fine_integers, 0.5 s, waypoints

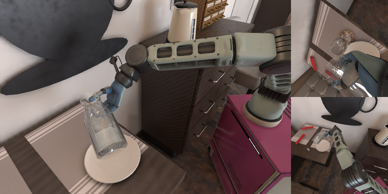R 1112 149 197, 81 59 -2, 2 -5 -100, 49, tips 6 11 104, 18 69 105, 5 75 105, -9 81 101, -21 83 88. Camera 975 587 585, -6 -77 -64, -100 7 1
111243,14946,19681,-14843,7074,-7707,4885,620,1066,10365,1848,6880,10530,465,7542,10532,-908,8062,10137,-2097,8335,8809

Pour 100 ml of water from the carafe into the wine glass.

111311,14888,19839,-14470,7460,-7245,3415,1618,5231,9021,1754,4441,10017,378,5761,10317,-1026,7223,10187,-2291,8006,9030
